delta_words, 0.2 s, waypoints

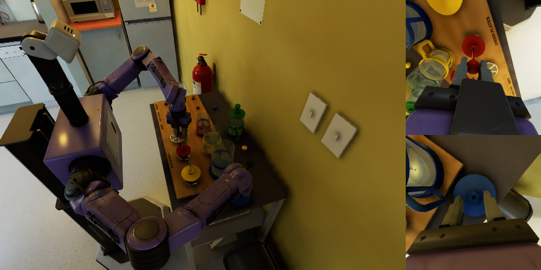R 129 780 458, 16 93 32, 88 1 -47, 42. L -118 659 676, 0 100 0, -94 0 35, 26. Base. Camera 818, -2 70 71, 100 3 0

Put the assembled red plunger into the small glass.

L up 9 ccw 1 close 4 B500500500
